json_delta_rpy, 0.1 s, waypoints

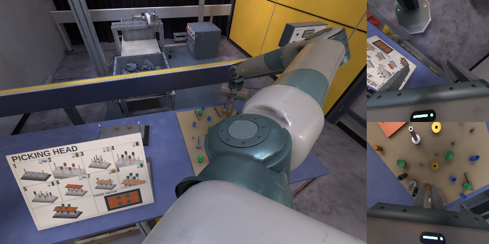R 196 -827 84, 0 0 -100, 100 0 0, 17. L 498 154 367, 0 0 -100, 0 100 0, 128. Base. Head -62 45. Camera 92 -76 719, 33 -63 -70, -89 -46 0

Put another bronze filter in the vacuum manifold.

{"right": {"position": {"x": 17.4, "y": 27.2, "z": 52.0}, "rotation": {"roll": 0.0, "pitch": 0.1, "yaw": 2.4}, "grip": 0.00}, "left": {"position": {"x": 0.8, "y": 0.8, "z": -0.8}, "rotation": {"roll": -0.1, "pitch": -0.1, "yaw": 0.0}}, "base": {"forward": 0.1, "left": 0.2, "turn_left": 0.1}, "head": {"pan": 0.5, "tilt": 0.0}}
